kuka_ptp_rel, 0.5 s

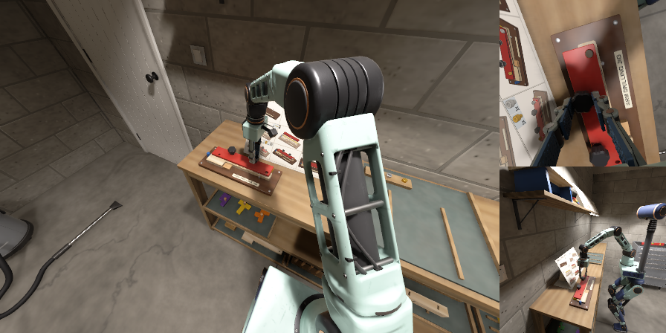R joints -42 40 -2 78 1 62 132, 468 384 86, 0 0 -100, -100 2 0, 35. Torso joints 326. Base. Camera -10 170 609, 59 30 -75, 45 -89 0

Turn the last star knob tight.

PTP_REL {A1 -0.23, A2 -0.05, A3 -0.41, A4 0.08, A5 0.30, A6 -0.09, A7 1.22}
GRIP(26.7)
